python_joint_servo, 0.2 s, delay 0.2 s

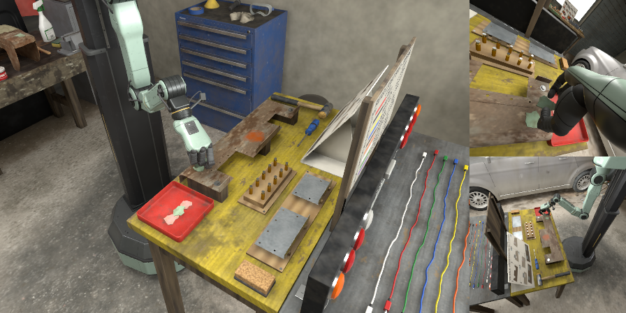R joints 2 -4 129 -1 -88 2, 511 2 904, -1 0 -100, 100 -7 -1, 15, tips 23 32 129, 23 78 131, 8 54 76, -14 51 67. Torso joints 665. Base. Camera 1271 -412 1628, -63 46 -63, 59 80 -1
arm.servo_j([0.028, -0.075, 2.255, -0.025, -1.541, 0.030])
arm.gripper.move(0.015)
arm.move_thumb(0.023, 0.032, 0.129)
arm.move_index(0.023, 0.078, 0.131)
arm.move_middle(0.008, 0.054, 0.076)
arm.move_ring(-0.014, 0.051, 0.067)
torso.move(0.665)
base.move(0.000, 0.000, 0.000)

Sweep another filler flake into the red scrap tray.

arm.servo_j([0.329, 0.068, 2.097, 0.281, -1.580, -0.403])
arm.gripper.move(0.000)
arm.move_thumb(0.023, 0.036, 0.127)
arm.move_index(0.024, 0.072, 0.129)
arm.move_middle(0.008, 0.053, 0.077)
arm.move_ring(-0.014, 0.051, 0.068)
